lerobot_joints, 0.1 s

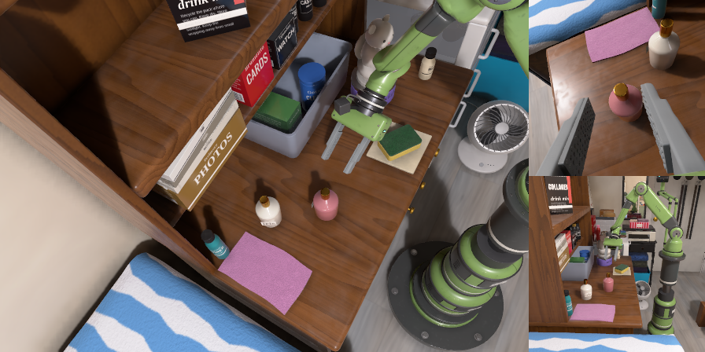R joints 8 38 116 -92 -63 -130, 397 126 940, 13 75 -64, 98 -17 0, 48. Camera 200 503 1681, 38 -33 -87, -84 -52 -17
{"j1.pos": 8.1, "j2.pos": 38.3, "j3.pos": 115.7, "j4.pos": -91.6, "j5.pos": -63.0, "j6.pos": -130.2, "grip.pos": 46}

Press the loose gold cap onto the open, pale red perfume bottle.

{"done": true}
